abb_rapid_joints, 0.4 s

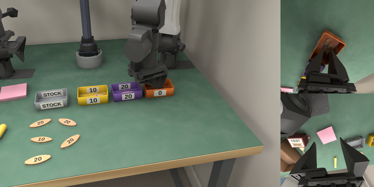R joints 26 -24 126 78 89 26, 163 -227 108, -1 1 -100, 0 100 1, 75. L joints 31 -4 132 52 90 -39, 241 226 20, 0 1 -100, 94 35 0, 19. Camera 882 70 432, -82 12 -55, 14 99 1
T_ROB_R: MoveAbsJ [25.7,-23.8,126.4,77.7,89.2,25.6], vmax, fine, tool0;
T_ROB_R: g_MoveTo 75.0;
T_ROB_L: MoveAbsJ [30.8,-4.2,132.4,52.4,90.5,-38.8], vmax, fine, tool0;
T_ROB_L: g_MoveTo 18.6;

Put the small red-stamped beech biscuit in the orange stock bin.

T_ROB_L: MoveAbsJ [30.8,-4.2,132.5,51.7,90.6,-38.8], vmax, fine, tool0;
